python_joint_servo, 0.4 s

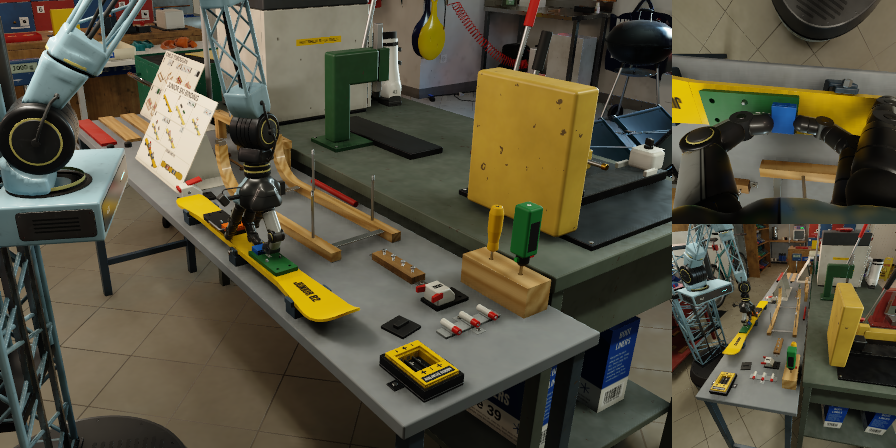R joints -7 31 6 138 -36 14 -67, 477 72 60, 2 -8 -100, -42 90 -8, 23, tips 0 -25 155, 30 118 163, 0 22 159, -30 120 161. Torso joints 555. Base. Camera 432 -1310 722, 14 91 -40, 99 -16 0
arm.servo_j([-0.131, 0.545, 0.105, 2.409, -0.627, 0.237, -1.173])
arm.gripper.move(0.023)
arm.move_thumb(0.000, -0.025, 0.155)
arm.move_index(0.030, 0.118, 0.163)
arm.move_middle(0.000, 0.022, 0.159)
arm.move_ring(-0.030, 0.120, 0.161)
torso.move(0.555)
base.move(0.000, 0.000, 0.000)

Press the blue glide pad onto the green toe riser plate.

arm.servo_j([-0.119, 0.528, 0.122, 2.410, -0.613, 0.256, -1.176])
arm.gripper.move(0.008)
arm.move_thumb(0.000, -0.014, 0.152)
arm.move_index(0.030, 0.124, 0.158)
arm.move_middle(0.000, 0.008, 0.154)
arm.move_ring(-0.030, 0.126, 0.157)
